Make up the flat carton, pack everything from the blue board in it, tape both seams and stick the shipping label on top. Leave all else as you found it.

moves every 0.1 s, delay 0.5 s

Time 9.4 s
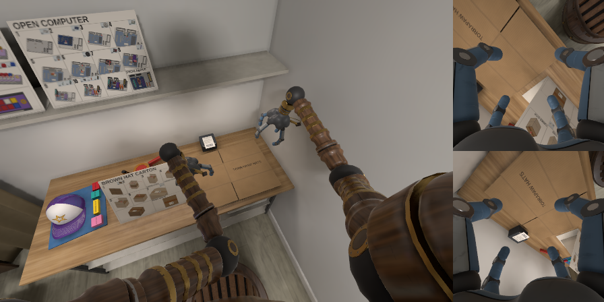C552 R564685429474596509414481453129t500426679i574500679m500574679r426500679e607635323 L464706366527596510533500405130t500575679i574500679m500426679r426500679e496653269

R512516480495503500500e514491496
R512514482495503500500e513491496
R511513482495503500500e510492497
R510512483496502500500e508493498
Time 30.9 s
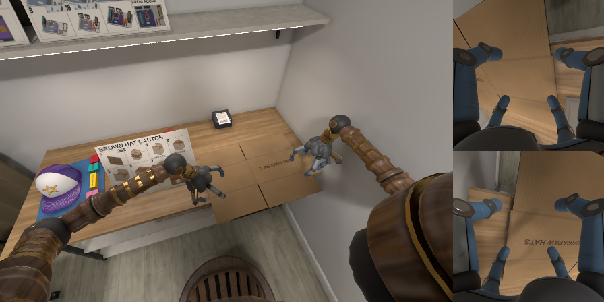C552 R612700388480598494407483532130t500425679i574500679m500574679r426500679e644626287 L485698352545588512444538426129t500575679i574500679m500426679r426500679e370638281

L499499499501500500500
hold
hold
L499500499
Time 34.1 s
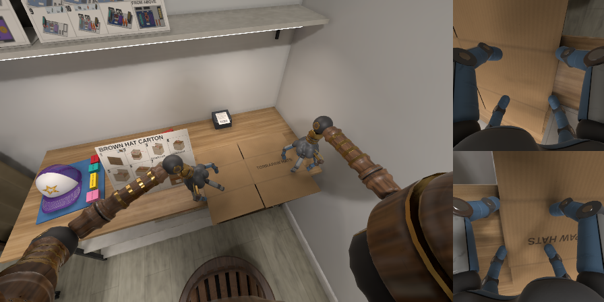C552 R602706393485599495413489548118t500423679i560500678m500560678r425496679e637631295 L481706359547587514461534415131t500577679i574500679m500426679r424502679e373644276

R493490498t500504500i505500500m500505500r503505500 Lt500497500i497500500m500503500r503496500
R495496498t500503500 L507504499502500495500t500494500i492500500m500508500r508497500
Ri503500500m500502500r503505500 L507504499t500492499i489500499m500511499r512498499
Rt500504500i501500500r504505500 Lt500493500i493500499m500507499r510497500
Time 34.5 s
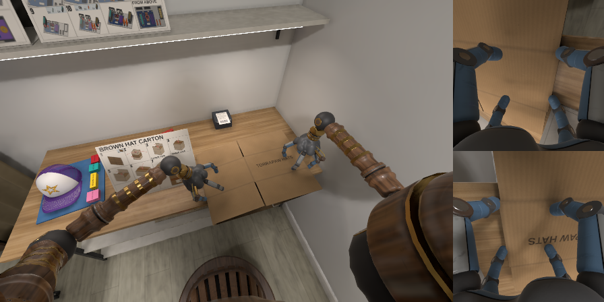C552 R601700393485599495413489548124t500422679i565500679m500565679r424496679e638629295 L481706359550585515462537415132t500577679i574500679m500426679r424503679e373645274

R495498498t500506500i498500500m500498500r507505500 L506503499502500495500t500496500i501500500m500499500r506498500
R496490498t500507500i495500500m500496500r509505500 L506502498503500491500t500498501i505500501m500495501r504498501
R497479499 L506501498504500486500i506500501m500494501r503498501
R497469499500500500500i499500500m500498500r507505500 L505500497506501481500t500499500i504500500m500496500r502498501
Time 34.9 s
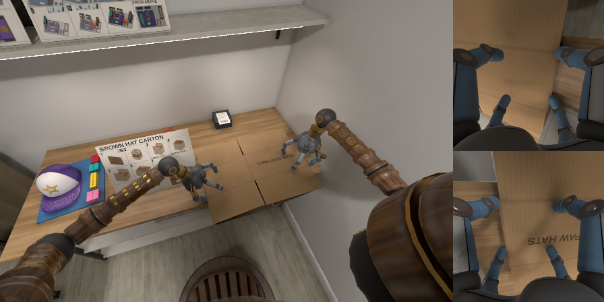C552 R601696393484599495413488548130t500421679i570500679m500571679r423496679e640627296 L481705359553584515463539415126t500576679i569500679m500431679r425502678e373645272

R495463498t500504500i502500500m500501500r505505500 L506499498507501477500i503500500m500497500
R492456497i503500500m500503500r503504500e507483508 L508499499508500473500
R488450496t500503500i503500500e507480511 L511500500509500471500i502500500m500498500r502497501
R485448496i503500500m500503500r503504500e510472513 L520501504508501474500t500500501
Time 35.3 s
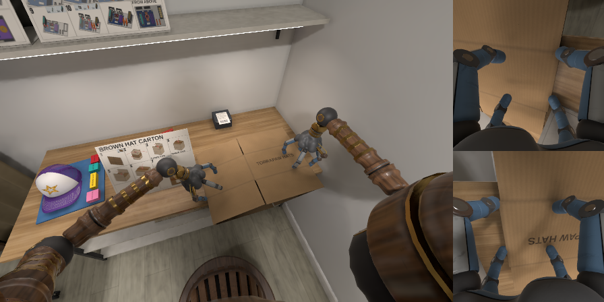C552 R601694393484599495413488548127t500422679i568500679m500569679r424496678e640626296 L481705359557581516465541416125t500576679i568500679m500432679r425502678e372646270

R486449497t500503500r502504500e514462514 L530501509507501479500
R489454499i502500500m500502500e515455514 L541500513505500485500
R491460499499500501500e511460513 L549499515503500491500
R483468496e503476512 L549493515502500494500
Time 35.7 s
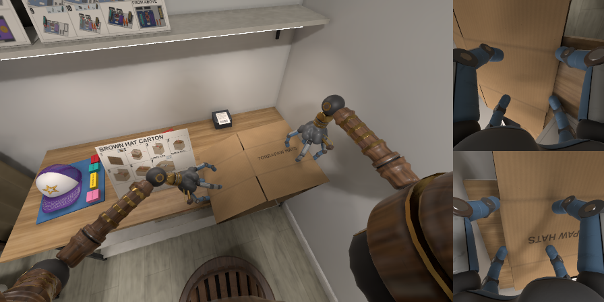C552 R600676393485599496413489548128t500422679i569500679m500569679r424496678e644621297 L482703359577559523480557420128t500576678i572500679m500428679r424502678e373652256

R472476493i499500500m500499500r504502500e496490513 L541486512502500494500
R498503499500500501500 L488502494500500500500e494499493
Rr505503501 Le488498484
Rt500504500i500500501m501500500
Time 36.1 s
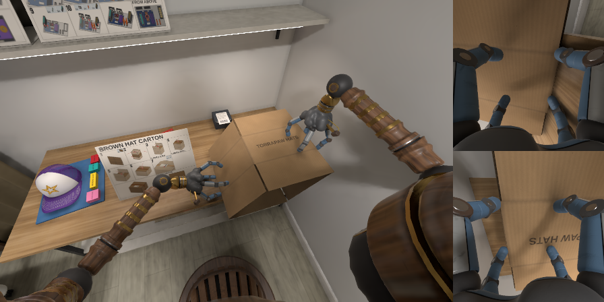C552 R596655392486599496413489548130t500423679i572500679m500572679r423498678e650605302 L496701364589537526495566425128t500574679i573500679m500427679r424500678e386661251

Ri499500500m500499500r504502500
R499500499500500500500r504502500
R499500498
R501500498t500501500m500501500r502501500 L505499498 B501502500
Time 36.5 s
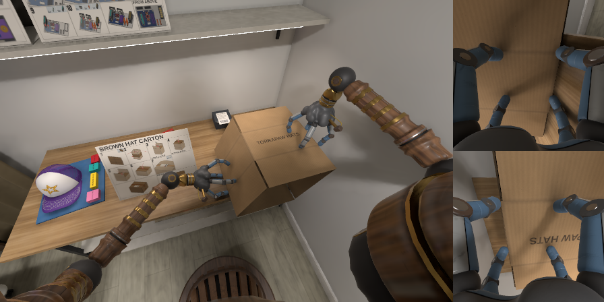C552 R595652392486599496413490548129t500423679i571500678m500571679r424498678e651599303 L499701365589538526494565425129t500575679i573500679m500427679r425500679e391662257

R505501497i501500500 L508499497r501500500 B502504501
R507500495 L510499497 B504505501
R507500493500501501500 L511499496 B505507502
R510500493 L513500495 B505509503
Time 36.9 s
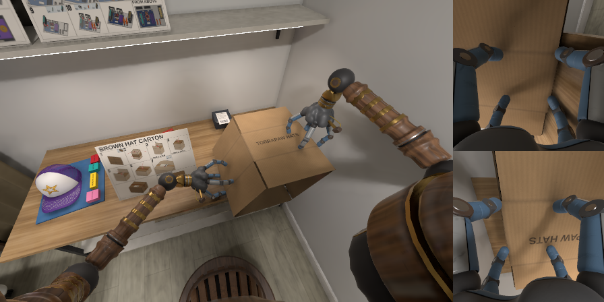C552 R595652392486599496413490548127t500424678i570500679m500571679r425499678e651600303 L499701365589537526494566425129t500575679i573500679m500427679r424500679e389662255

R511500493 L515500495501501499500r502499500 B506510503
R513500491 L516499494 B507511503
R515501491 L517499494r501500500 B508512503
R516500491500501500500i501500500 L518499493 B508513504
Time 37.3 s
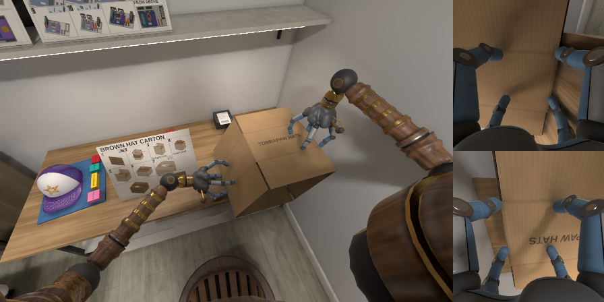C552 R598652391486599496413489549128t500424678i571500679m500571679r424499678e652600301 L501701364589537526494566425129t500576679i573500679m500427679r424501679e390663254

R516500491 L519499493500501499500 B508513504
R516500490e505498490 L518499493 B508513503
R517500490499501501500e505498489 L518500493 B508513503
R516500491e504501489 L517500493501500499500 B507512504
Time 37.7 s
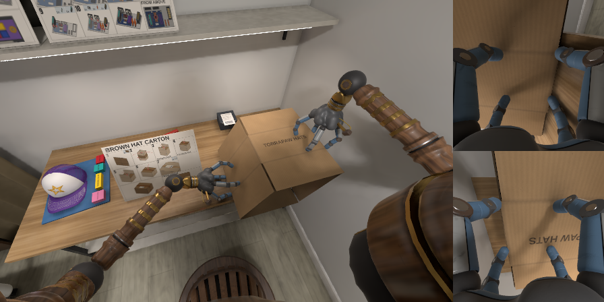C552 R604652388486599497414489549128t500424678i571500679m500571679r424498678e654601296 L508701362590537525494566425129t500575679i573500679m500427679r424500679e392664255

R514501491e504500490 L516499494 B507511503
R513501491 L514499495 B507510503
R511500493 L512499495500500499500 B506509502
R508500494500501501500 L510500496 B504508502
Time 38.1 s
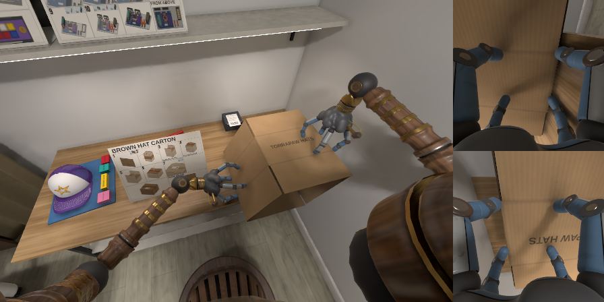C552 R612652385486599497414490550128t500424678i571500679m500571679r424498678e657601290 L515701359590537524493565425129t500576679i573500679m500427679r425500679e396665255

R506500494 L508500497501500499500 B503506502
R503500495 L505499497 B503504501
R501501497
L501500499
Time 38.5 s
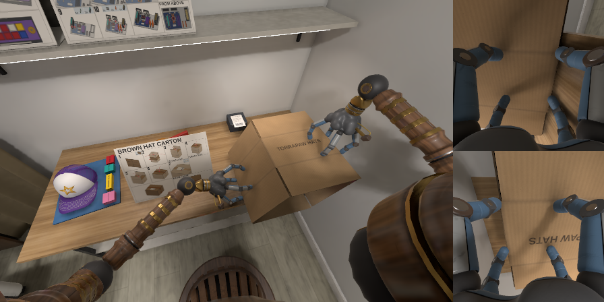C552 R619652382486599497414490551128t500424678i571500679m500571679r424498678e659600285 L522701357590537523492566425129t500576679i573500679m500427679r425501679e398666256

Lr501499500
hold
hold
hold
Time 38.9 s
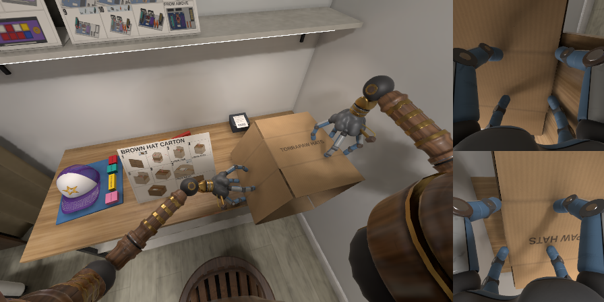C552 R621652380486599497415489551128t500423678i571500679m500571679r424498678e659600283 L525701356590536523492566425129t500576679i573500679m500427679r425501679e399666256

R495493498 L510499501
R489487496e501494503 L521497503501500498500
R476486493e505482503 L525489504502500496500
R463488489e504483505 L519480503502500495500t500498500i499499500m500501500r503499500
R451496485t500506501i498500500m500498500r505505501e498499507 L499475498501500497500t500499500i505497501m501497500r501499500
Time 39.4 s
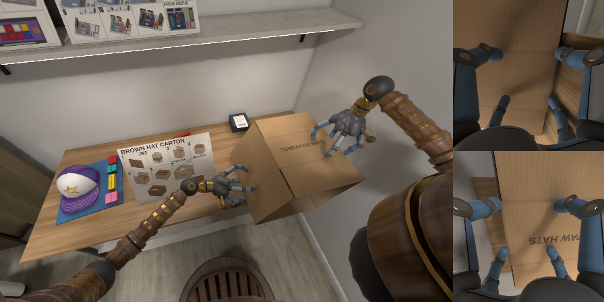C552 R622652380486599497415489551128t500423678i571500679m500571679r424498678e659600283 L525701356590537523492566425129t500575679i573500679m500427679r425500679e399666256

R445508484t500508501i496500500m500496500r508505501e493513509 L479474492i509495501
R445518485e490521510 L466479489i511494501m504493501
R448525487e489525509 L460485488i511495501m504494501
R454532488t500503500i495497501m498497501r505502501e488526509 L455490488i510496501
